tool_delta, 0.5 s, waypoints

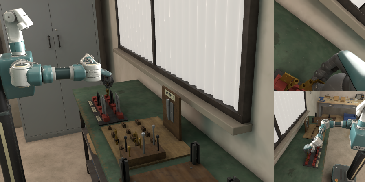R -228 590 1843, 5 100 3, 96 -6 27, 0, tips 15 41 125, 23 53 126, 5 54 125, -10 42 56, -22 41 51. Base. Camera 1490, -2 33 95, 100 6 0

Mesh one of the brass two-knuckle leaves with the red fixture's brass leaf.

R500500513500500500501t502515494i498491496m500493497r500500500l501500501 B500500500
